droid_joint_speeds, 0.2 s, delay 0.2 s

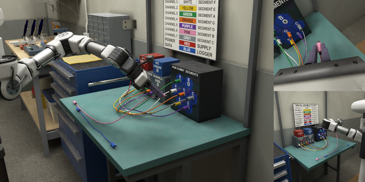R joints -52 108 88 113 114 61 -66, 843 -68 165, 71 -9 -70, -12 -99 0, 14. Torso joints 603. Base. Camera 569 -1188 563, 15 94 -32, 98 -17 -4

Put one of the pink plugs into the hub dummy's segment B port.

[0.25, 0.03, 0.14, -0.61, 0.01, 0.25, -0.17, 1.00, 0.000, 0.000, 0.000, 0.00]
